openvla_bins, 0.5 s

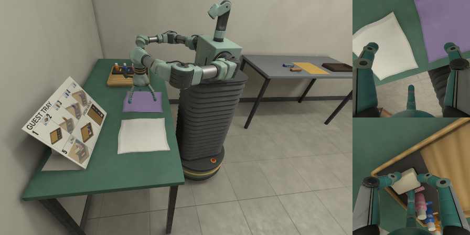R -317 -466 1560, -7 77 64, -76 37 -53, 39, tips 0 -32 146, 19 11 146, -24 14 146. L -203 -125 986, -7 77 63, -27 -63 73, 142, tips 0 82 147, 71 -41 147, -71 -41 147. Base. Camera 715, 7 -77 -64

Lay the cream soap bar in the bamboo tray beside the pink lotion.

128 133 132 128 128 128 42 128 128 128 128 128 128 128 128 128 128 128 128 128 128 128 255 128 128 128 128 128 128 128 128 128 128 128 128
